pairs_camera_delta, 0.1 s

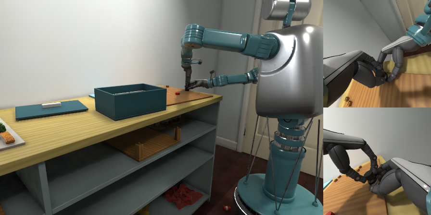R 180 -134 1393, -89 41 -18, -31 -26 92, 25, tips 15 27 124, 24 67 126, 6 67 125. L 174 -166 1381, -4 96 27, -15 26 -96, 21, tips 15 -28 124, 23 -64 125, 7 -64 125. Base. Camera 1068, 2 -96 -27

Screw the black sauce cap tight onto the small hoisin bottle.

R: position x=-1 y=+1 z=+0 rotation rx=-0.1 ry=-0.1 rz=+0.0 grip=-15 thumb thumb_x=+0 thumb_y=+8 thumb_z=-2 index index_x=-1 index_y=-5 index_z=-2 middle middle_x=+0 middle_y=-3 middle_z=-1 | L: position x=-1 y=+2 z=+1 rotation rx=-0.5 ry=+19.4 rz=+4.8 grip=-15 thumb thumb_x=+0 thumb_y=-9 thumb_z=-2 index index_x=+0 index_y=+2 index_z=+0 middle middle_x=+0 middle_y=+5 middle_z=-1 | base forward=+0 left=+0 turn_left=+0.0
